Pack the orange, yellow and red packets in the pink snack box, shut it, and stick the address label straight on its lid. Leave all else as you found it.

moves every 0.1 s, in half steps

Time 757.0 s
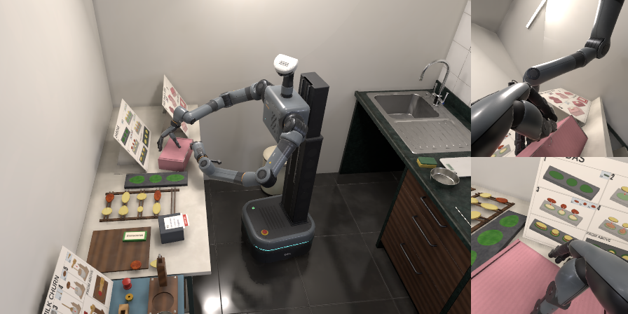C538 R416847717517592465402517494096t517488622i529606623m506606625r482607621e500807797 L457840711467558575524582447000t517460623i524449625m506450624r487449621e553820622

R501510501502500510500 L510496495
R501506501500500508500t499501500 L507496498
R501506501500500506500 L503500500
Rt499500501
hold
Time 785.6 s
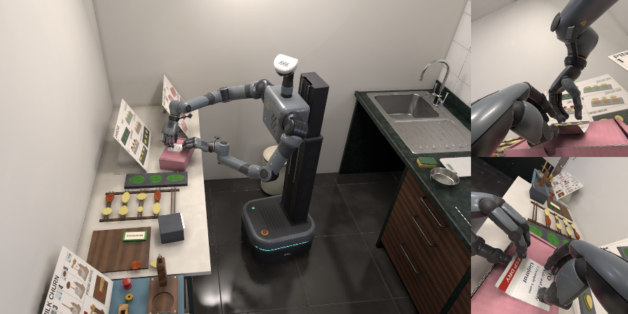C538 R422839718500600500467500406034t517521624i526572625m506572625r485572621e496799798 L441839715413546517549581532014t517469624i525438624m506438625r486438621e560838653

R506522500
R506522500
R503516500
R500510500
R500506500500502500500
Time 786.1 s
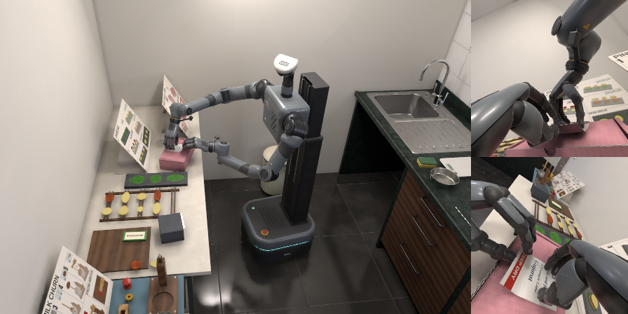C538 R423843718500600500467500406034t517521624i526571625m506572625r485572621e497801799 L441839715413546517549581532014t517469624i525438624m506438625r486438621e560838653

hold
Ri500501500
hold
R500506503t500501500
R500508503
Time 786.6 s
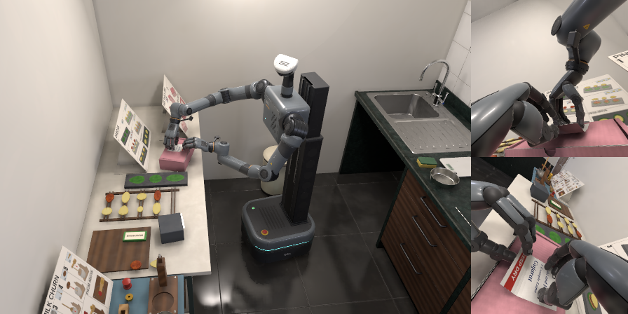C538 R423843718499600500466500406034t517521624i526572625m506572625r485572621e497801799 L441839715413546517549581532014t517469624i525438624m506438625r486438621e560838653

R500512503 Lt500499499
R500514503
R499516501
hold
R501518501 Lt501498500
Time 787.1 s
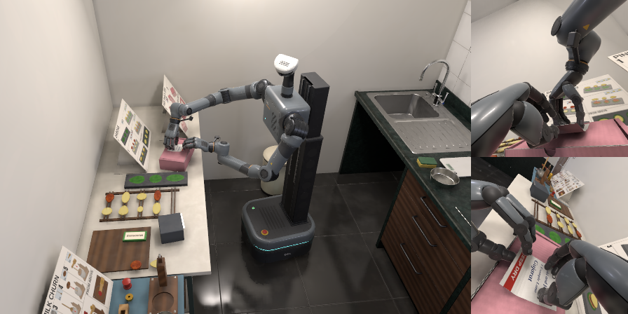C538 R423843718499600500466500406034t517521624i526572625m506572624r485572621e497801798 L441838715413545517548582532014t517469623i525438624m506438625r486438621e560838653

hold
Rt500502500 Lt500500501
R500518503
hold
hold
